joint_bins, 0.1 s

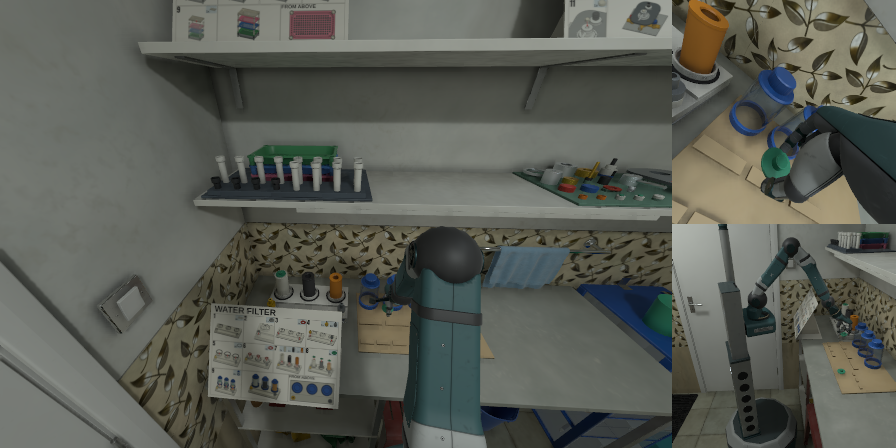R joints 25 30 121 -8 0, 539 -203 130, 0 0 -100, 91 -42 0, 25, tips 15 19 125, 15 73 125, 7 44 67. Torso joints 731. Base. Camera 27 149 847, 83 -23 -50, -27 -96 0

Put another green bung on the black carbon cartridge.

119 128 122 134 128 26 128 128 128 128 128 128 128 128 128 128 128 128 128
